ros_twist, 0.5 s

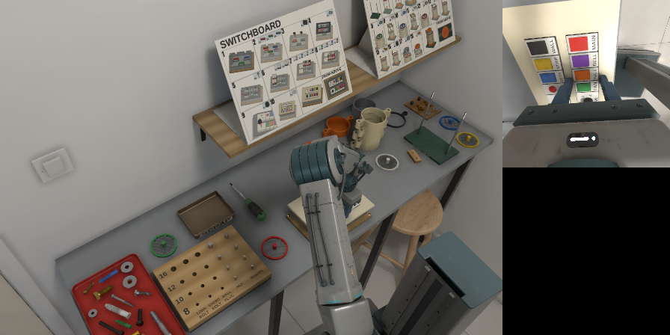R -274 -433 80, 0 0 -100, -13 99 0, 53. Base. Camera 376 156 1182, -33 -59 -74, -88 48 0

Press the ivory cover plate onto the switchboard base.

twist: {linear: {x: 0.000, y: 0.000, z: 0.019}, angular: {x: 0.00, y: 0.00, z: 0.00}}
gripper: {position: 0.054}
cmd_vel: {linear: {x: 0.000, y: 0.000}, angular: {z: 0.000}}
